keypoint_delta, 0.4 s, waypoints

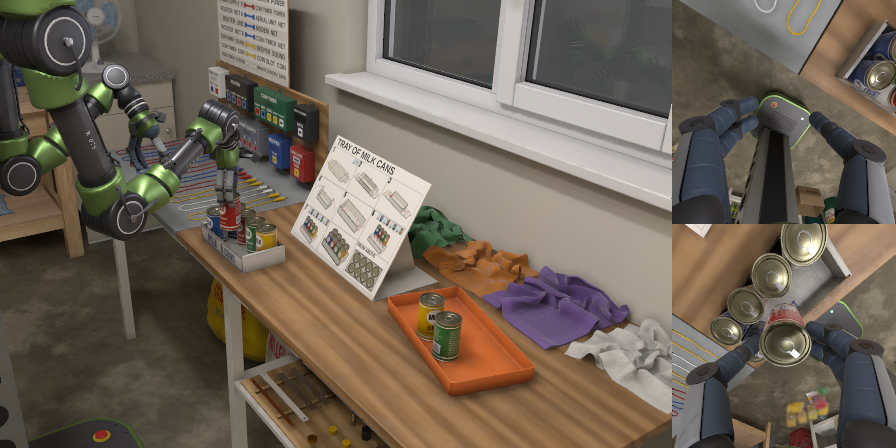R -259 681 1663, -1 100 0, -10 0 -99, 46, tips 0 -32 145, 12 31 147, -12 32 146. L -485 645 1783, 7 100 4, 85 -3 -53, 56, tips 0 37 145, 12 -36 147, -12 -36 147. Base. Camera 1638, 1 41 91, 100 -1 0

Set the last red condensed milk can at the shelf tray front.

R492537508498501486501501515t500517495i500487497m500484496 L500500500504500498496500502t500500500i500500500m500500500 B500500500
